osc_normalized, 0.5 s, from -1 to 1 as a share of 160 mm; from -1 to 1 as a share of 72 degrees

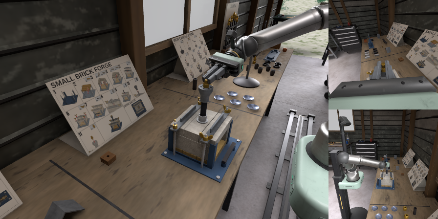R 456 47 290, 29 91 -31, 95 -30 0, 11. Base. Camera 252 665 556, 44 -73 -52, -86 -52 0

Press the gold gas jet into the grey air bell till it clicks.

[-0.012, -0.021, 0.036, 0.003, 0.001, 0.001, 0.39, 0.000, 0.000, 0.000]
